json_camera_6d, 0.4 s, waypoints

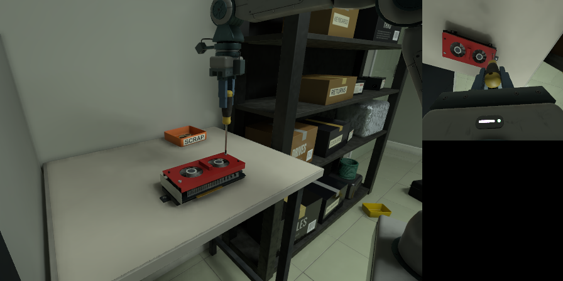R 43 -108 620, 0 94 34, 50 -30 81, 31. Base. Camera 332, 0 -94 -35
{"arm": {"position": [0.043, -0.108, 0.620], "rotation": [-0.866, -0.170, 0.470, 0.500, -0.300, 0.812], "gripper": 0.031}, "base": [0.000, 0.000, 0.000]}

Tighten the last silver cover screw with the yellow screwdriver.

{"arm": {"position": [0.043, -0.114, 0.618], "rotation": [-0.901, -0.145, 0.409, 0.434, -0.313, 0.845], "gripper": 0.000}, "base": [0.000, 0.000, 0.000]}
